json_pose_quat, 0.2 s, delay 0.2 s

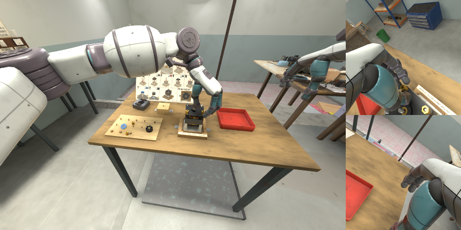R 727 -449 220, -1 0 -100, 100 -5 -1, 90, tips 22 3 153, 34 113 155, 9 113 154. L 662 -87 140, 0 3 -100, 48 88 2, 16, tips 21 -40 153, 34 -76 155, 9 -76 155. Base. Head 4 38. Camera 265 7 419, 79 6 -61, 7 -100 0
{"right": {"position": [0.727, -0.449, 0.220], "rotation": [0.003, -0.725, -0.688, 0.003], "gripper": 0.090, "thumb": [0.022, 0.003, 0.153], "index": [0.034, 0.113, 0.155], "middle": [0.009, 0.113, 0.154]}, "left": {"position": [0.662, -0.087, 0.140], "rotation": [0.004, -0.247, -0.969, -0.013], "gripper": 0.016, "thumb": [0.021, -0.040, 0.153], "index": [0.034, -0.076, 0.155], "middle": [0.009, -0.076, 0.155]}, "base": [0.000, 0.000, 0.000], "head": [0.075, 0.661]}

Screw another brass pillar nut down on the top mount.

{"right": {"position": [0.727, -0.449, 0.219], "rotation": [0.003, -0.725, -0.688, 0.004], "index": [0.034, 0.114, 0.155]}, "left": {"position": [0.659, -0.087, 0.142], "rotation": [-0.001, 0.091, -0.996, -0.001], "gripper": 0.017}}
